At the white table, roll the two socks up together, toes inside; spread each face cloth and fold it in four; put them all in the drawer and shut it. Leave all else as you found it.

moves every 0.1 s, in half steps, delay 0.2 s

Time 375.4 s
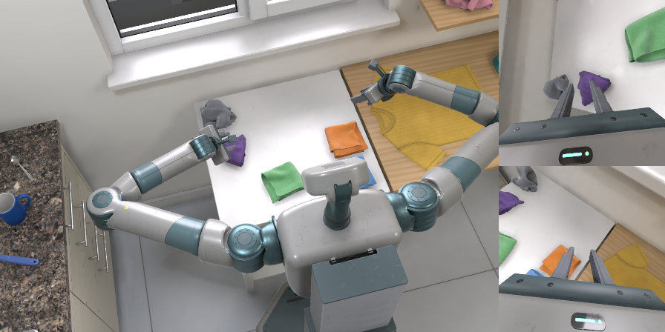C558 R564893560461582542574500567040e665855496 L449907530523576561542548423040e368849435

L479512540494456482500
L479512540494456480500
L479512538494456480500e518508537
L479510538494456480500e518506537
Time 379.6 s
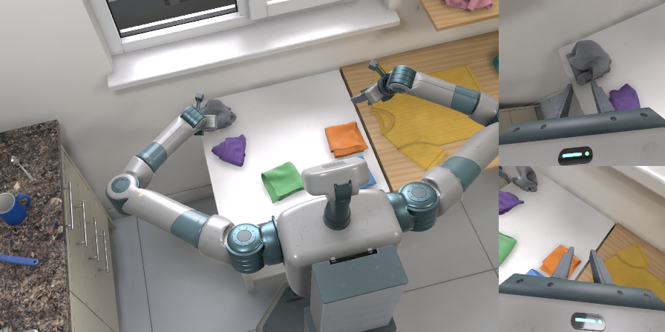C558 R564893560461582542574500567040e665855496 L424923559503586550600501492046e377859452

L495512513491542502500
L497514512491542502500
L497518512491542502500
L497520512491542502500
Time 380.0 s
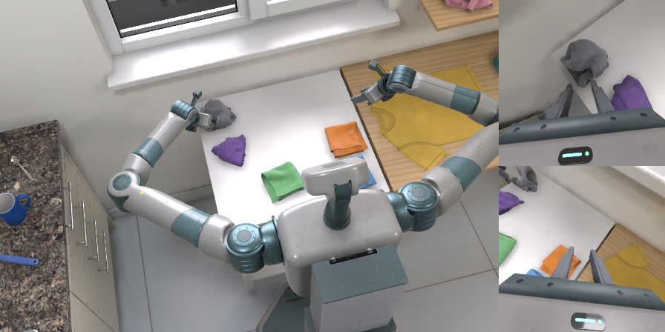C558 R564893560461582542574500567040e665855496 L423925561513589544595501469046e378859454

L499530514493534503500
L503540515496524501500
L505544513
L506540512
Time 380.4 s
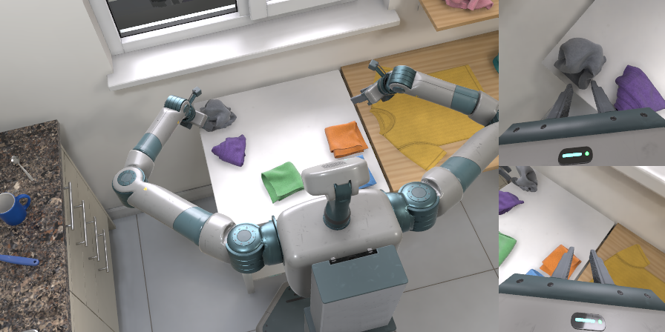C558 R564893560461582542574500567040e665855496 L422929564521591535586500449046e380860458

L505530507
L503520505
L502510502
hold
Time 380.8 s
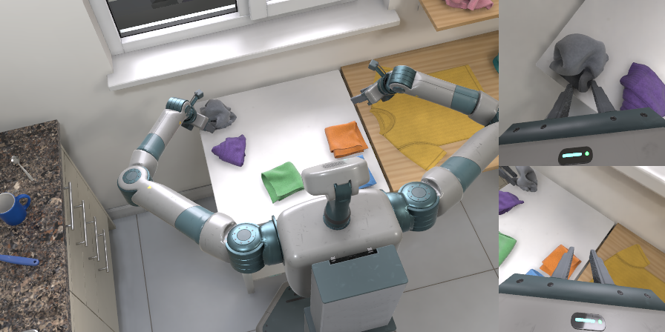C558 R564893560461582542574500567040e665855496 L423936566522591534584500446046e383863461

hold
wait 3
L500498498500500500495
hold
L500498498500500500495
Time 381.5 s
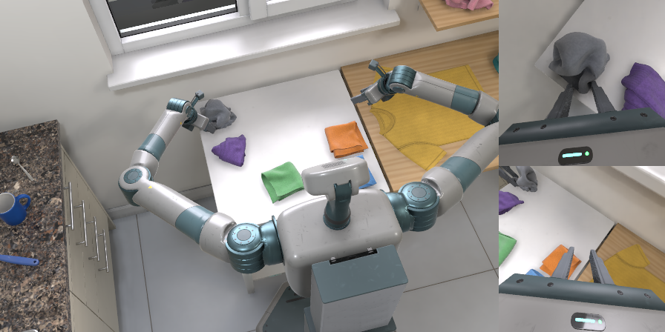C558 R564893560461582542574500567040e665855496 L423937566522591534584500446046e384864462

hold
L500498498500500500495
hold
L500498498500500500495
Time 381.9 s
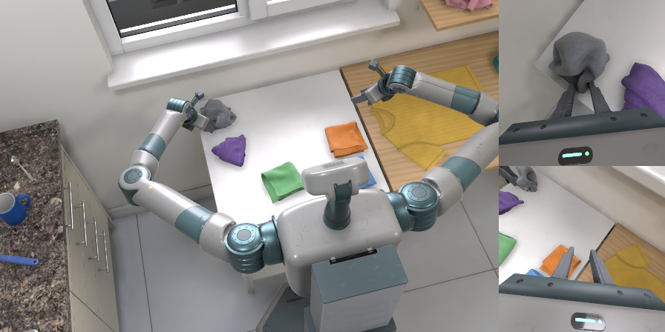C558 R564893560461582542574500567040e665855496 L423937566522591534584500446036e384864462

hold
L498496498500500500495
hold
L500498498500500500495
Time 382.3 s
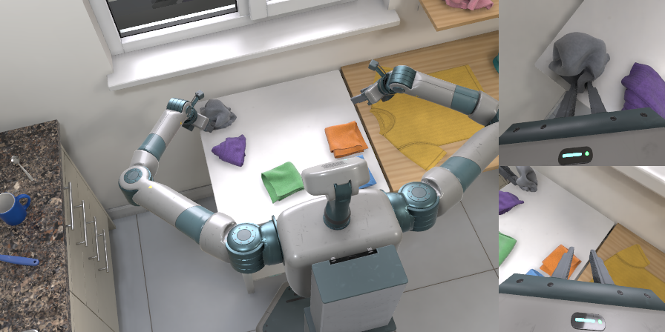C558 R564893560461582542574500567040e665855496 L423937566522591534584500446026e384864462

L500498498
L500498498500500500495
hold
L500498498500500500497
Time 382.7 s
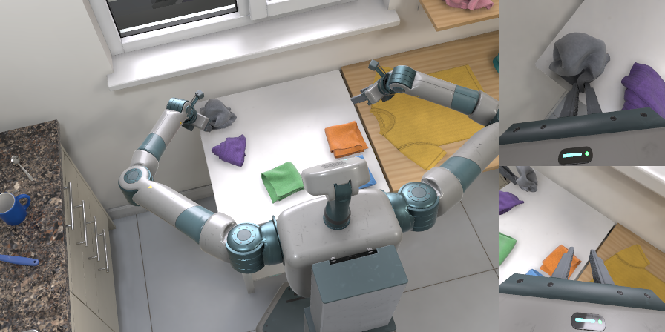C558 R564893560461582542574500567040e665855496 L423937566522591534584500446016e384864462

hold
L500498498500500500497
hold
hold
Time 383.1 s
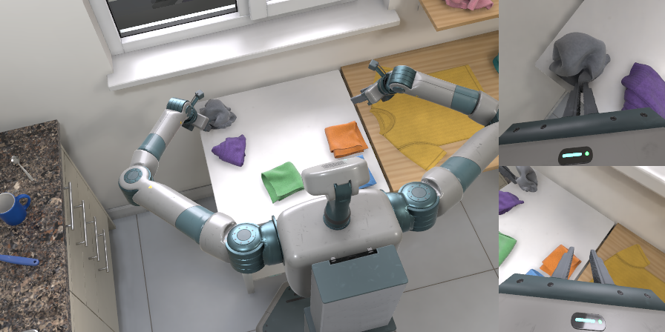C558 R564893560461582542574500567040e665855496 L423937566522591534584500446008e384864462

hold
L501492496
L501484496
L503468495
L506452493e496476499
L510432492e496466501
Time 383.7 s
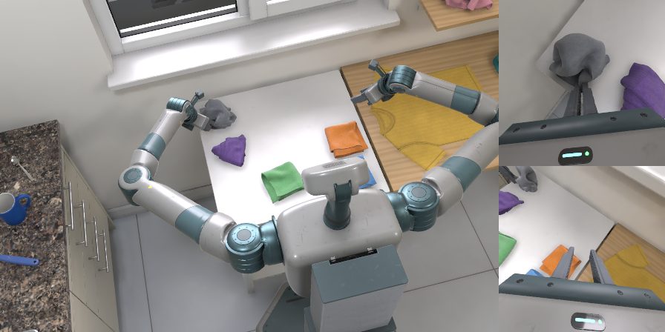C558 R564893560461582542574500567040e665855496 L423935566522591534584500446006e384864462

L514418493e496460501
R498498498502496500500 L517408496e499456506
R498498498503492503500 L519406496500498500500
R497498497505488505500 L524404501500496500500
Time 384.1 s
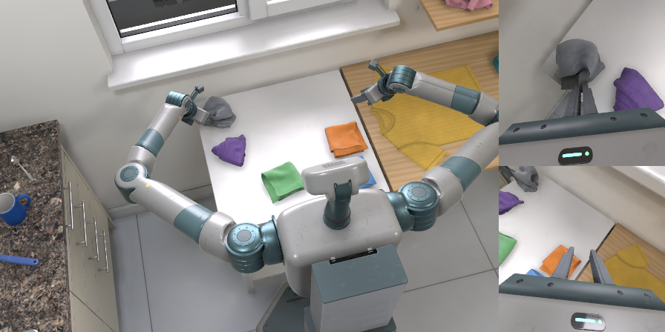C558 R564893560461582542574500567040e666855496 L425925565522591534584500446006e382859461

R495498497506486508500 L530406505500494500500
R491498496508484510500 L538408506500494500500
R491498496508482510500 L543410510500494500500
R489498495508482510500 L546412513500494500500
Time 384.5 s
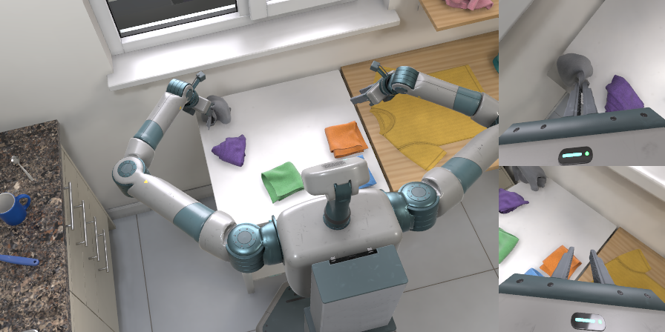C558 R563893560456580542570500572040e667856495 L429910566521591535585500448006e382852462

R487498495508482510500 L548414513500494500500
R487498495508482510500 L550416513500494500500
R485498495508482510500 L553418512500494500500
R485498495508480510500 L553418512500494500500
